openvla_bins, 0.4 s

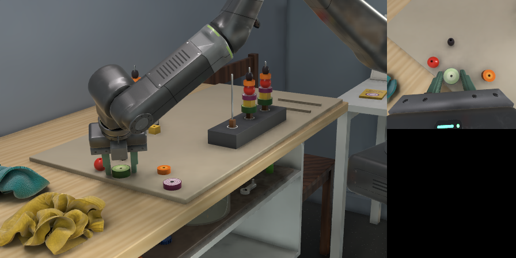R -153 80 1163, -4 67 74, 99 -7 12, 43. Base. Camera 461, -3 -95 -31

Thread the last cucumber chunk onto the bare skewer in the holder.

128 128 128 128 128 129 85 128 128 128
